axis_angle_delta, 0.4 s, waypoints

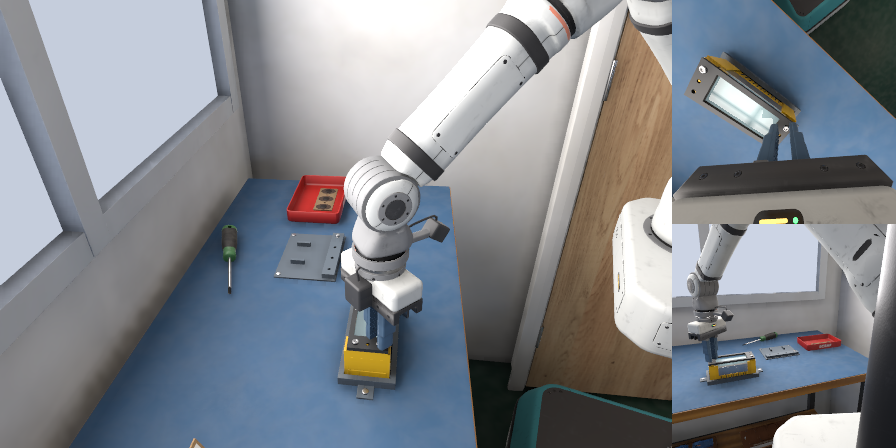R 480 405 886, 0 -1 -100, -86 51 0, 15. Camera 318 852 1371, 38 -76 -54, -90 -43 -3

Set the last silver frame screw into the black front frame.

position: 4.3 -6.8 1.0; rotation: 0.00 0.01 1.00 28.1
